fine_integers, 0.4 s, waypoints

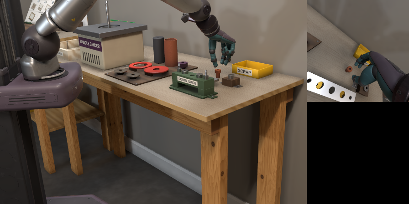R 652 195 65, 1 0 -100, 80 60 0, 30, tips 15 24 124, 24 69 125, 7 69 125, -10 40 66, -21 39 59. Base. Camera 411 -1158 421, -1 94 -34, 100 -1 -6
65155,19451,6493,14007,28074,48,2993,1469,2424,12437,2423,6909,12524,660,6925,12550,-955,4028,6619,-2093,3852,5902,0,0,0

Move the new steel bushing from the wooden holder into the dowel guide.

67670,11582,6903,14009,28091,49,2978,1482,2380,12435,2420,6918,12522,657,6936,12547,-956,4029,6633,-2070,3855,5907,-14,6,-2
